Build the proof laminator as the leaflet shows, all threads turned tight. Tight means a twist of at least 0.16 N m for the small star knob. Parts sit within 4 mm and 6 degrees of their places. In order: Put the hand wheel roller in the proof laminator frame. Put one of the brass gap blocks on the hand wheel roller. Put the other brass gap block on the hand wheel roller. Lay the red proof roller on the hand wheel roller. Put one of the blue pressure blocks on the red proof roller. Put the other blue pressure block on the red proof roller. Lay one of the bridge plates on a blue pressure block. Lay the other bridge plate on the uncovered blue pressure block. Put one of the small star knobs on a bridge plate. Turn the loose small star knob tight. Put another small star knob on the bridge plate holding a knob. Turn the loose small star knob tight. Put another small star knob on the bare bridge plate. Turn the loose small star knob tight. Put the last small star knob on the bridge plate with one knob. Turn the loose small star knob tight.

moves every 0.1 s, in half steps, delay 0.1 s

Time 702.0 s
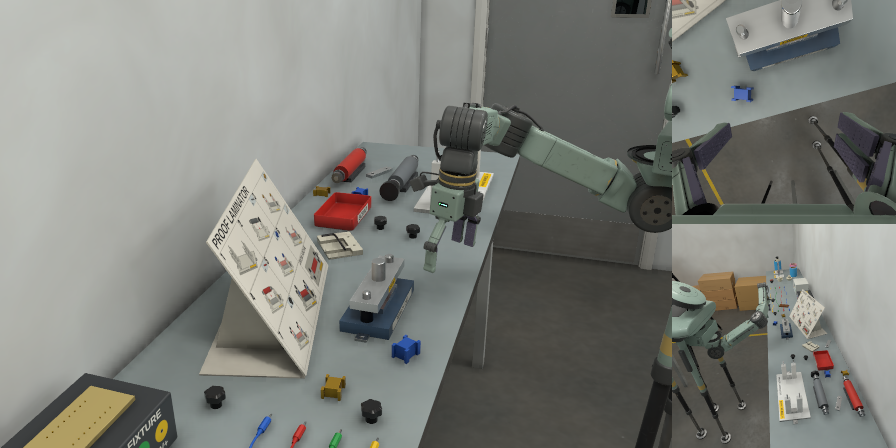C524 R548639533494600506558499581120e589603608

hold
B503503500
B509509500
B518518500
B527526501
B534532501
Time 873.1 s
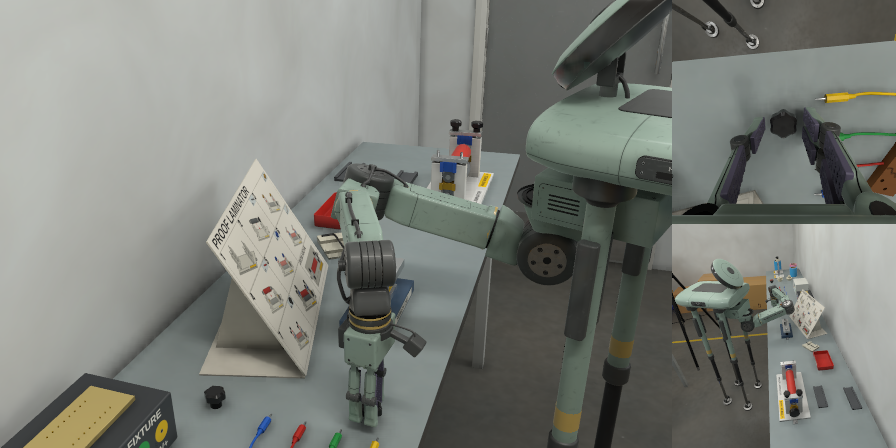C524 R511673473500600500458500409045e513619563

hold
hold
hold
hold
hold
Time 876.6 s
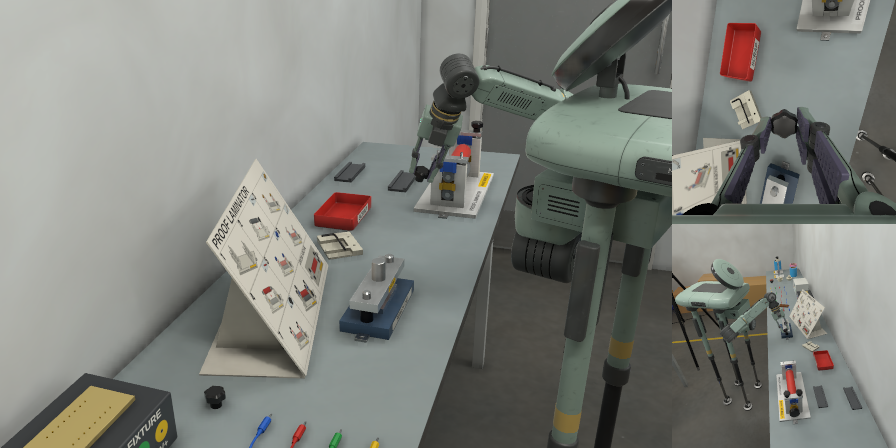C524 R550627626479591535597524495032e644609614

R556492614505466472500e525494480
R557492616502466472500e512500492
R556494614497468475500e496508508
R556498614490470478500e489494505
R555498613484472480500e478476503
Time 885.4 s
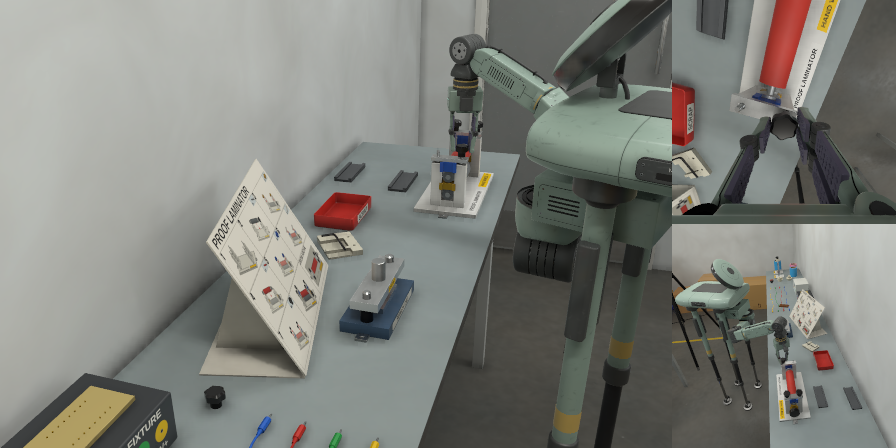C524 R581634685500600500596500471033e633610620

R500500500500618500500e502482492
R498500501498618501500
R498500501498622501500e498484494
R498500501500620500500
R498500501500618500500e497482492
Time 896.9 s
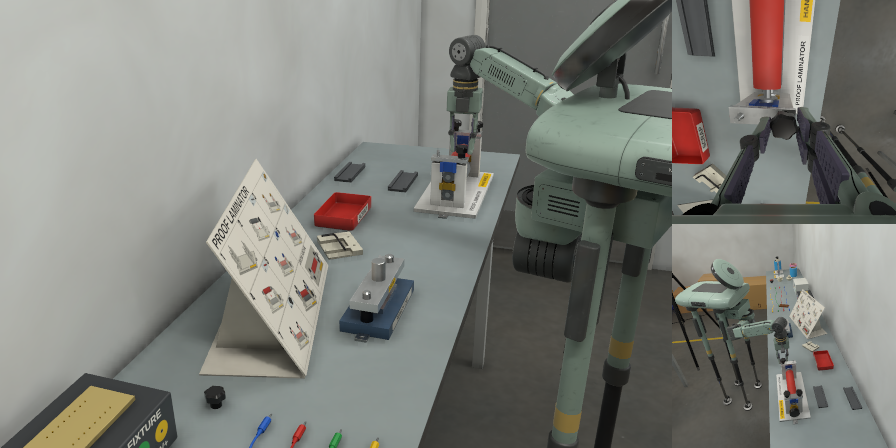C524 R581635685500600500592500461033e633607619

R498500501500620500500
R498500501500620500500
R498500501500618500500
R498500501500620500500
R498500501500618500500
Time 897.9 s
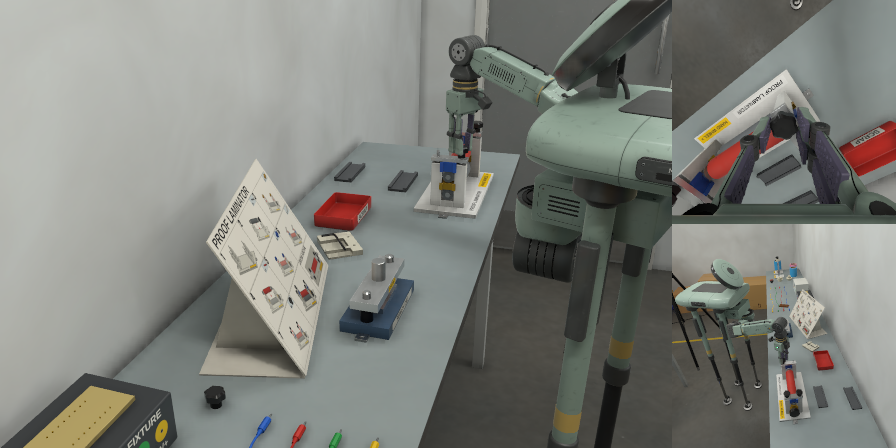C524 R581635684500600500407500463032e633604617

R498500501500618500500
R498500501500620500500e498502501
R499500503500620500500
R499500503500618500500
R499500503500620500500e500504500
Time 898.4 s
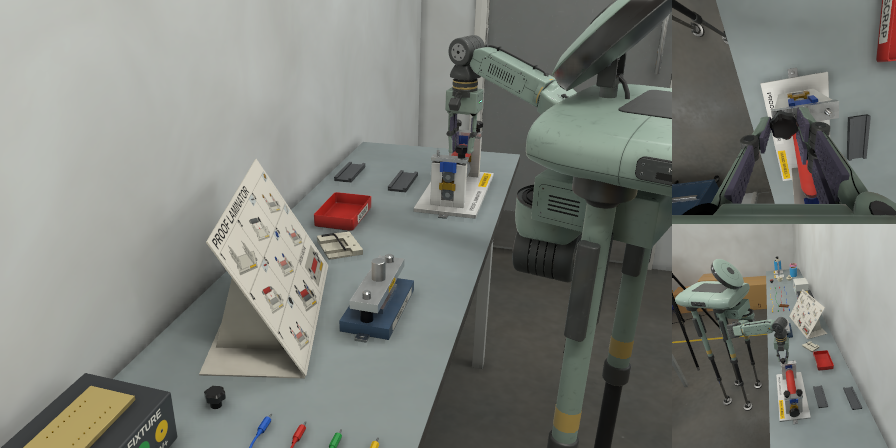C524 R581635684500600500426500567032e633603617

R500500500500618500500
R500500500500618500500
R500500500500620500500e501502502
R500500500500620500500
R500500500500612500500
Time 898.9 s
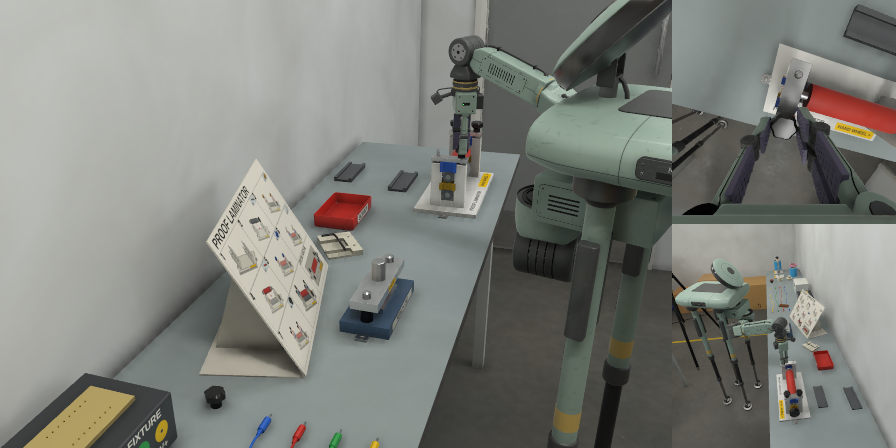C524 R581635685500600500529500596032e633604618

R500500500500568500500
R500500500500526500500
hold
hold
R500500500500452500510
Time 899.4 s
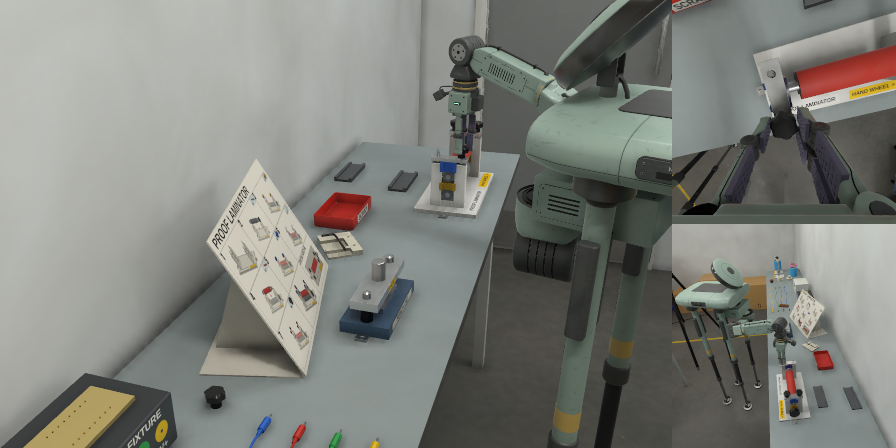C524 R581635685500600500557500582032e633603617

R500500500500406500509
R500500500500390500500
R498500501500388500500e501516504
R498500501500388500500
R500500500500386500500
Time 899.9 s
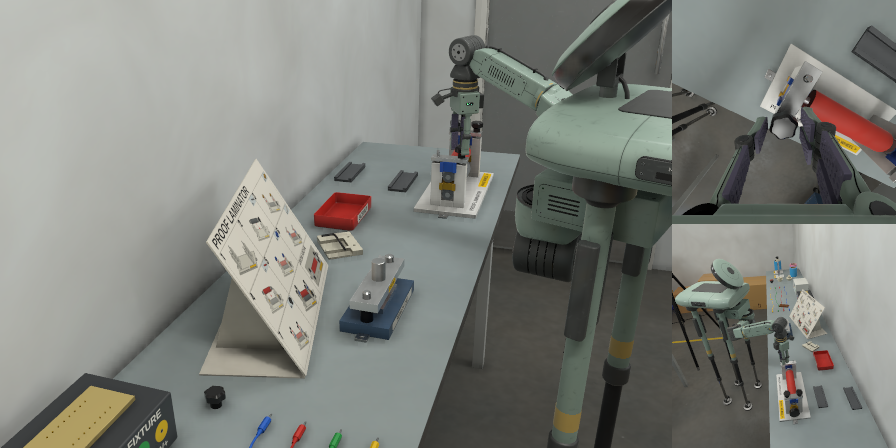C524 R581635685500600500463500593042e633608620

R500500500500390500500e499512506
R500500500500390500500
R500500500500390500500e499494498
R500502500500390500500e501486494
R502498499500388500500
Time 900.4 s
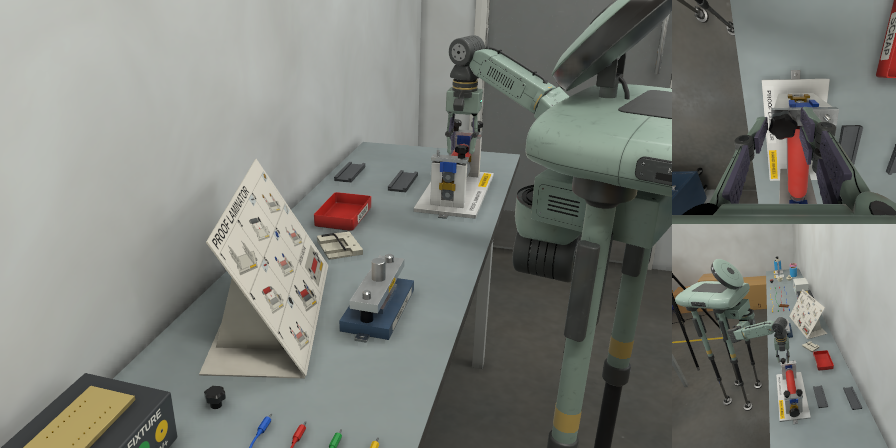C524 R581635685500600500403500526042e633610620

R500500500500388500500e499510506
R498502501500388500500e498500501
R500500500500398500483e499490496
R500498500500434500500
hold
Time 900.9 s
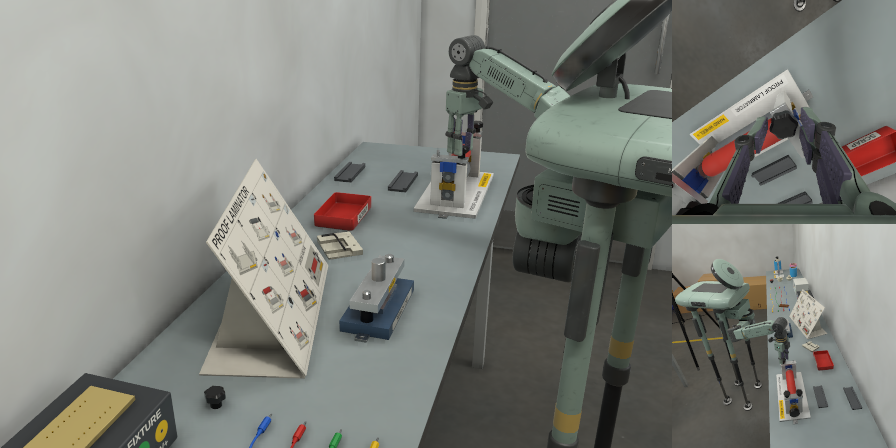C524 R581635685500600500427500432036e633609620

R500500500500496500500
hold
hold
hold
hold
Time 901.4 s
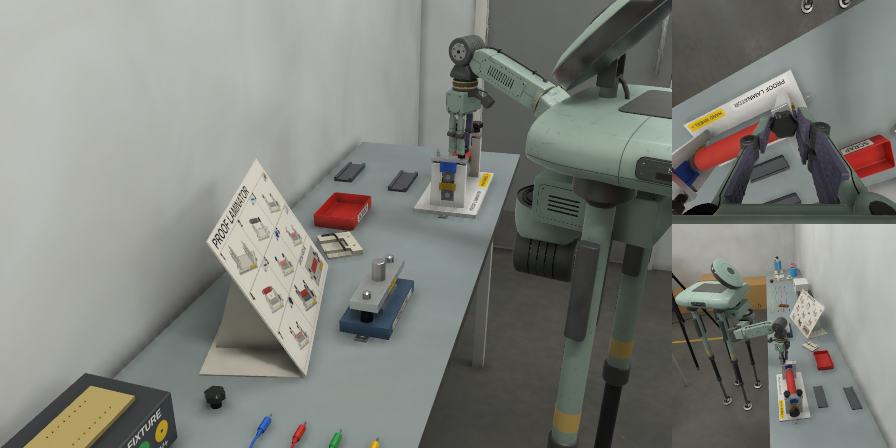C524 R581635685500600500428500431033e633609620

R500502500500508500500
R500502500500546500500e504490492
R500502500500588500500
R500502500500608500500e503484491
R500502500500614500500
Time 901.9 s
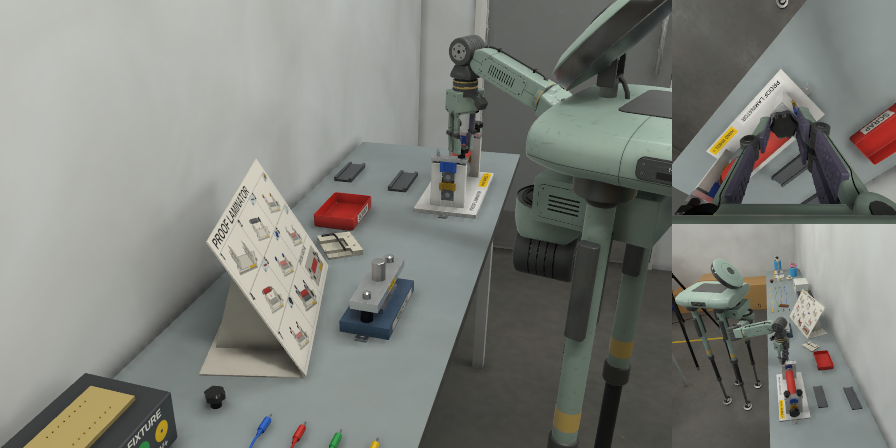C524 R581635685500600500402500478032e633606619

R500502500500614500500
R500502500500614500500
R500502500500610500500
R498502501500612500500
R498502501500612500500
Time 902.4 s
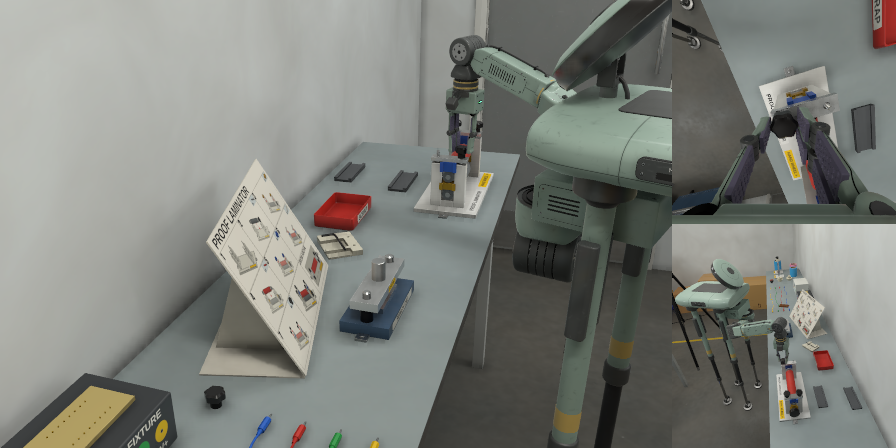C524 R581635685500600500433500574032e633604618

R498502501500612500500
R498502501500592500500
R498502501500576500500e499506503
R498502501500570500500
R498502501498566501500
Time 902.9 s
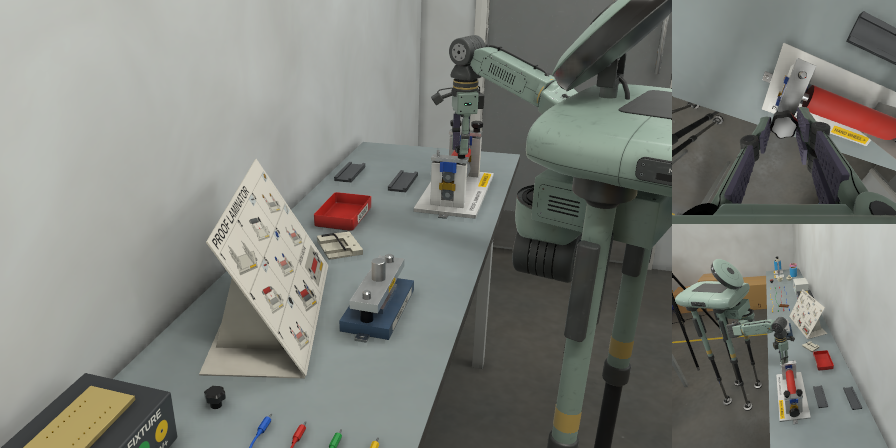C524 R581635684500600500512500599032e633604617

R498502501498540501500
hold
R498500501500502500500
hold
hold
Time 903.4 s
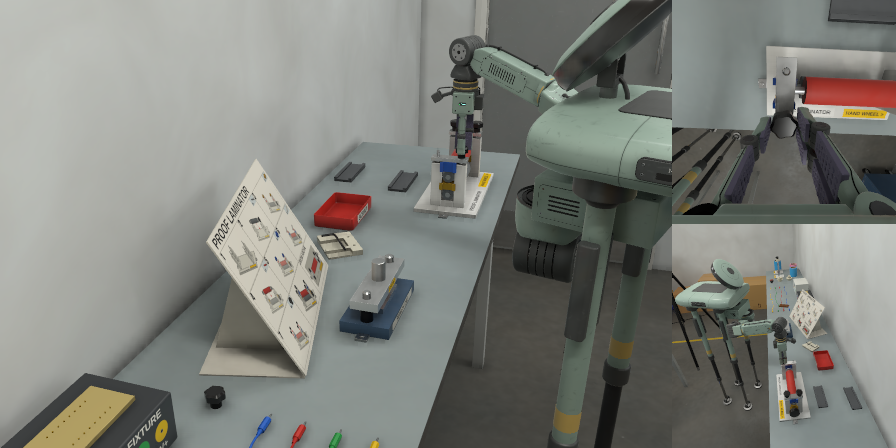C524 R581635684500600500530500595032e633603617

R498500501500460500510
R498500501500422500509
R498500501500408500500e500512507
R501500502500414500485
R500500500500446500500
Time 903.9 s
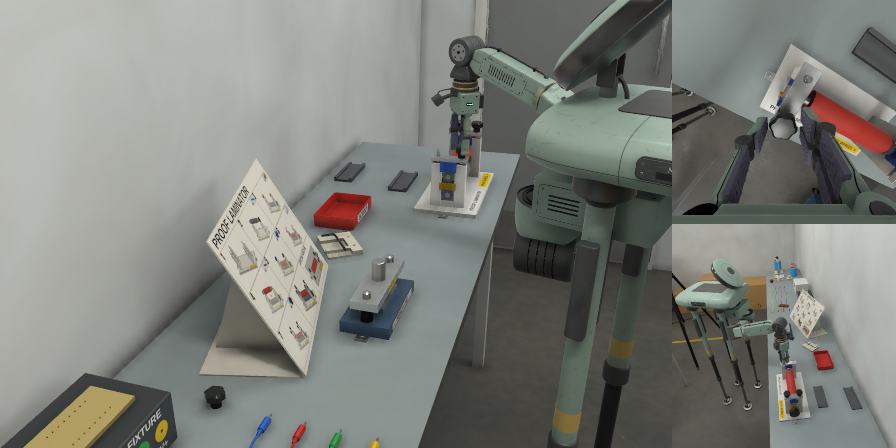C524 R581635685500600500469500595038e633606619

hold
hold
hold
R499502503500500500492
R499502503500504500500
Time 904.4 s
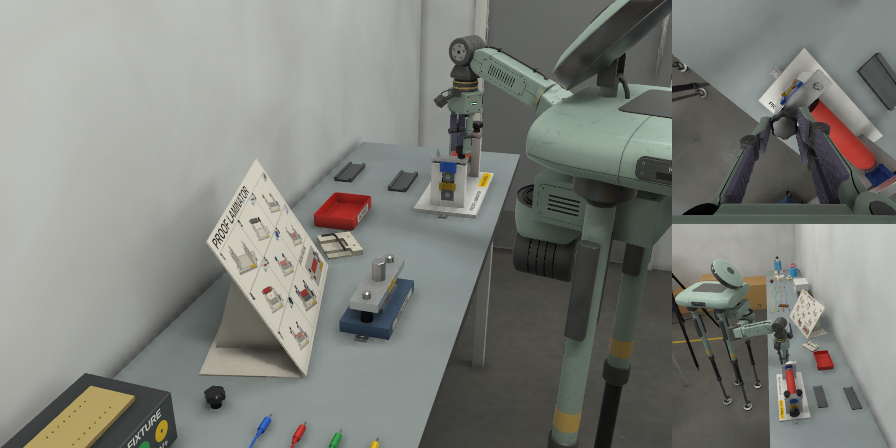C524 R581635684500600500461500592032e633607619

R499502503500520500500
R499502503500540500500e499490496
R499502503500556500500
R499502503500566500500
R499502503500572500500
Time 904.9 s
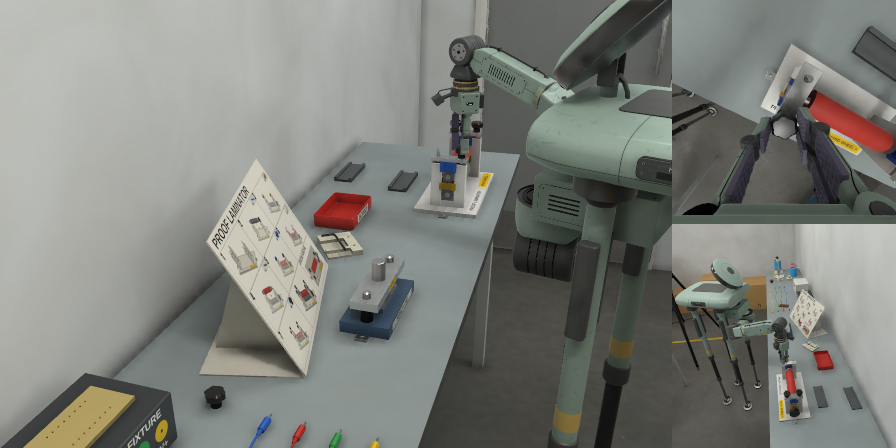C524 R581635684500600500491500600032e633606618

R499502503500568500500e500486490
R501502502500546500500
R501500502
hold
hold
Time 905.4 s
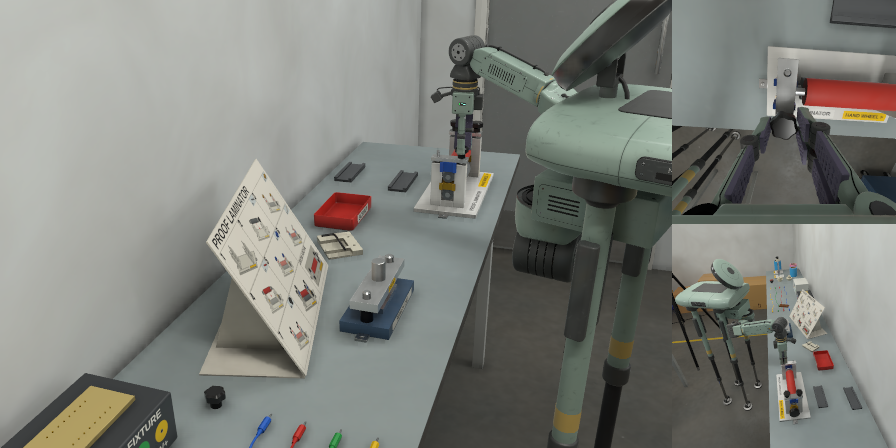C524 R581635685500600500528500596032e633603617

R501500502500504500511
hold
hold
hold
R499500498
hold
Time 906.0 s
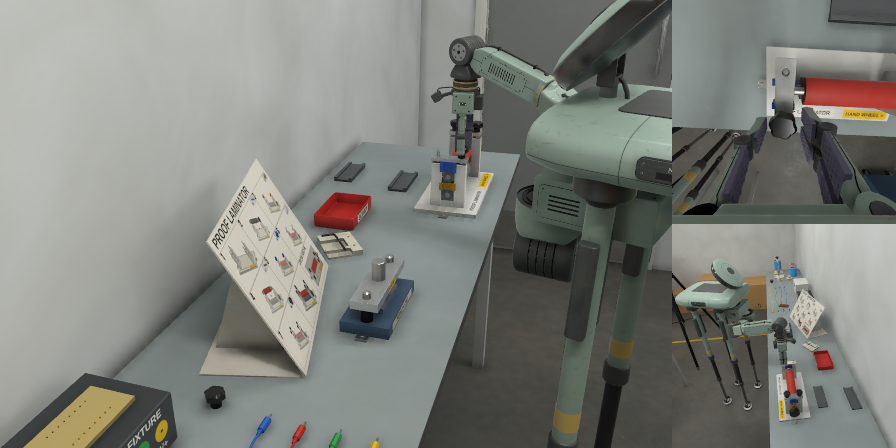C524 R581635685500600500529500596044e633603617

R499490498500500500505
R497470495503498501500e497502502
R483458475511492502500e512506497
R463460443521486503500e538508484
R448466417528480502500e549508479
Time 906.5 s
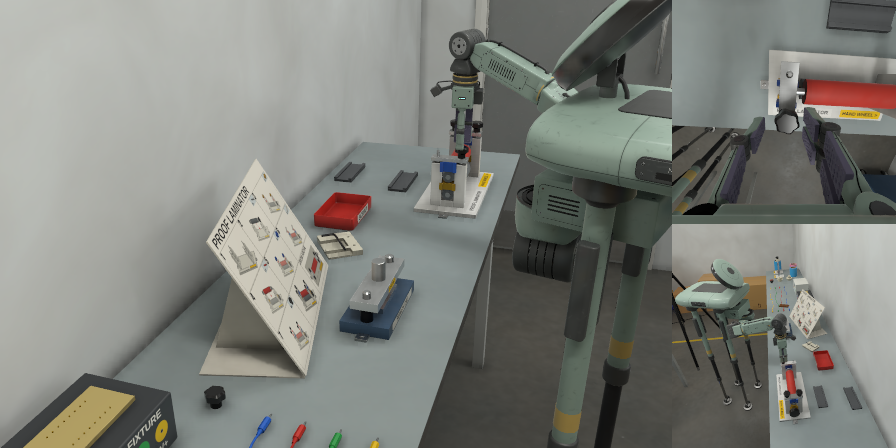C524 R578629681499600506526495596049e636604616

R439474404529474504500e546504476
R437484400525470505500e536500478
R437490398522466504500e525500483
R437492398518464502500e512498489
R437492398514464503500e501498497
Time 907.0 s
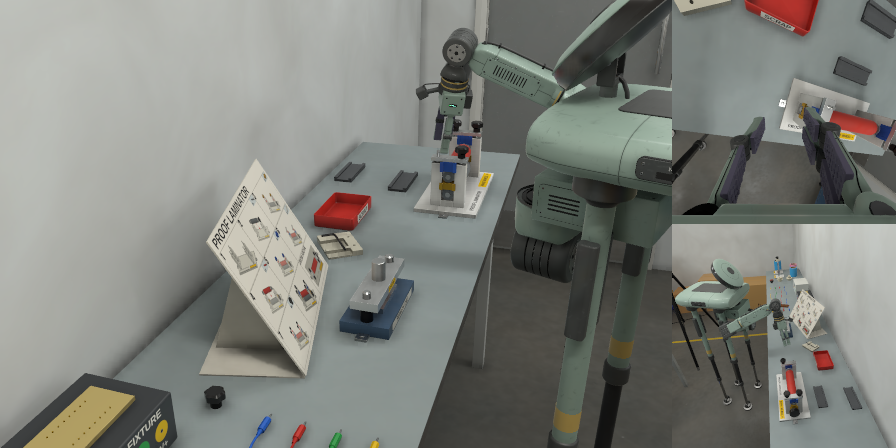C524 R562623654491595530500470595049e645604611

R437494398511462502500e491496504
R437496393510458500500e482494510
R436498396507456500500e471492515
R436498396506454498500e464492518
R435498391505450497500e454490522
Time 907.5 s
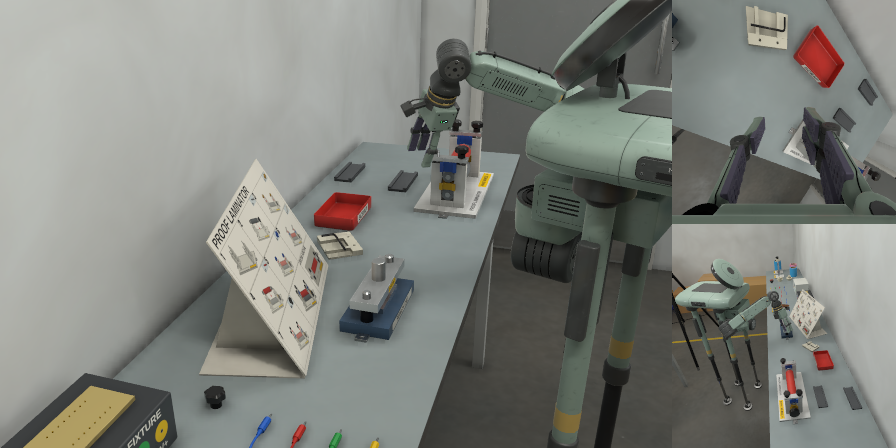C524 R545622626478591535466459585049e640602613

R437498393503450498500e447488522
R438500395503452498500
R437502393503450498500
R437502393503448498500
R436502396503448498500
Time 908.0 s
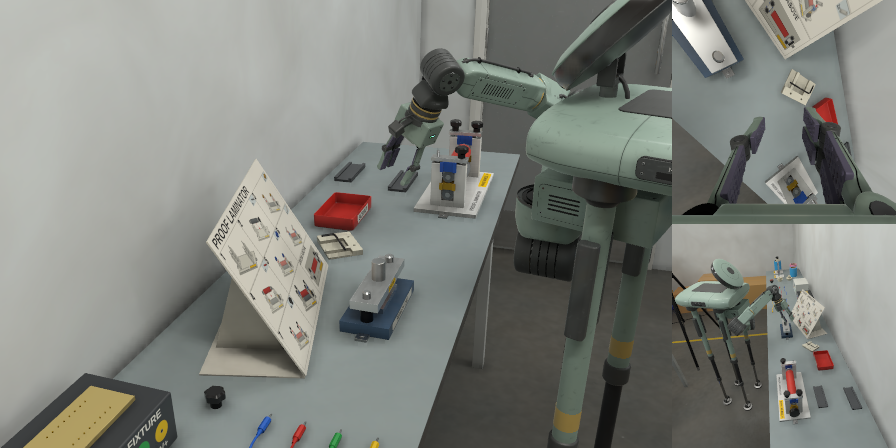C524 R528622597466590527431456558049e623598618

R437502393504446499500
R437502393504446499500e391506521
R438504395504446499500e377514519
R437506398506448498500e367518511
R438504395507448500500e373510495
